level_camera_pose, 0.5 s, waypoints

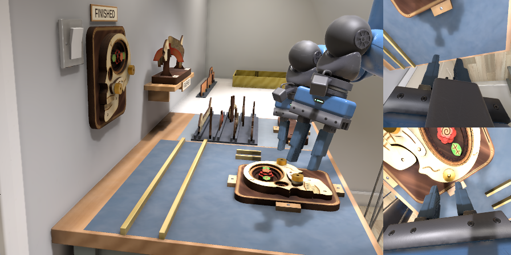R 252 297 965, -9 99 -7, -83 -4 55, 31. L 208 236 693, -26 96 -8, 73 15 -67, 31. Camera 371, 1 25 97, 100 -3 0
R563574491491599493417496555031 L552559423474596492573515433031

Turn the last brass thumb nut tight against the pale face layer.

R581561504478596483411487543031
